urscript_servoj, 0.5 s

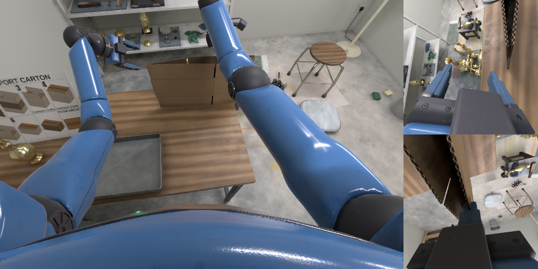R joints -16 68 36 -17 -105 -80, 731 -92 285, 5 -29 -96, 100 3 4, 3. L joints 18 45 70 40 -92 -106, 745 277 275, 47 -53 -71, -84 -2 -54, 76. Torso joints 729. Base. Head 0 62. Camera 96 0 806, 47 0 -88, 0 -100 0
servoj([-0.2854, 1.1838, 0.6272, -0.3045, -1.8365, -1.3913]) # right
rq_move(248) # right
servoj([0.3100, 0.7882, 1.2160, 0.7045, -1.6044, -1.8528]) # left
rq_move(49) # left
set_torso([0.729])
set_base([0.000, 0.000, 0.0000])
set_head([-0.0011, 1.0807])

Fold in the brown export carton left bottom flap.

servoj([-0.2852, 1.1993, 0.5954, -0.3013, -1.8296, -1.3887]) # right
rq_move(255) # right
servoj([0.2859, 0.8128, 1.0039, 0.9416, -1.4630, -2.0543]) # left
set_base([0.000, 0.000, 0.0003])
